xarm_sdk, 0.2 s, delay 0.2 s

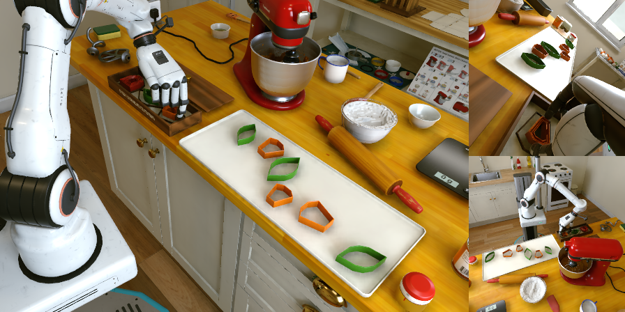R 493 289 955, -1 -1 -100, 12 -99 1, 34, tips 23 29 177, 21 105 178, 9 63 91, -14 60 82, -31 58 74. Base. Camera 39 -600 1649, 47 58 -67, 81 -58 6
arm.set_servo_cartesian([492.9, 288.7, 954.6, 179.6, 0.4, 7.1])
arm.set_gripper_position(212)
arm.move_thumb(22.7, 28.5, 176.6)
arm.move_index(20.8, 104.8, 178.5)
arm.move_middle(9.2, 62.8, 91.4)
arm.move_ring(-14.5, 60.2, 81.6)
arm.move_little(-30.6, 58.3, 74.3)
base.move(0.0, 0.0, 0.0)

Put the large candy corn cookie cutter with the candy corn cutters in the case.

arm.set_servo_cartesian([496.6, 254.6, 989.7, 179.5, 0.7, 13.6])
arm.set_gripper_position(276)
arm.move_thumb(22.2, 21.5, 176.6)
arm.move_index(20.8, 111.6, 178.4)
arm.move_middle(9.2, 62.0, 102.7)
arm.move_ring(-14.3, 55.6, 88.7)
arm.move_little(-29.8, 53.8, 80.1)
base.move(-0.1, -0.1, 0.0)
